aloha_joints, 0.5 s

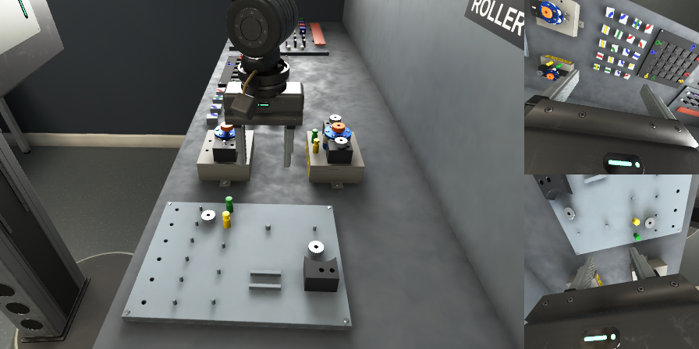R joints 111 19 -124 86 -64 22 72, 588 -201 134, 0 0 -100, -100 9 0, 60. L joints 132 15 -131 76 -75 46 143, 590 230 332, 0 0 -100, 0 100 0, 110. Torso joints 759. Base. Camera 573 -646 449, 2 79 -62, 100 -3 -2
[2.311, 0.259, -2.279, 1.334, -1.300, 0.798, 2.494, 1.00, 1.939, 0.327, -2.159, 1.506, -1.122, 0.377, 1.251, 0.55, 0.759, 0.000, 0.000, 0.000]

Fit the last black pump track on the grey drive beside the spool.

[2.310, 0.258, -2.280, 1.331, -1.301, 0.799, 2.493, 1.00, 1.841, 0.397, -2.237, 1.162, -1.139, 0.444, 0.870, 0.55, 0.758, 0.000, 0.000, 0.000]
